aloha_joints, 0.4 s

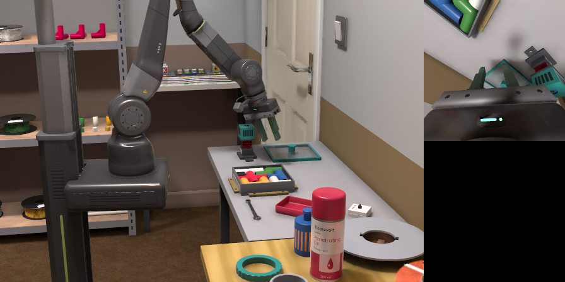R joints -16 26 111 -10 23 -26, 500 42 97, 34 2 -94, -73 64 -25, 40. Torso joints 459. Base. Camera 286 -1876 654, 1 96 -28, 100 -2 -2
[-0.277, 0.459, 1.940, -0.177, 0.410, -0.450, 0.37, 0.459, 0.000, 0.000, 0.000]

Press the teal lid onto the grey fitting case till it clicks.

[-0.392, 0.610, 1.727, -0.162, 0.547, 0.099, 0.37, 0.459, 0.000, 0.000, 0.000]
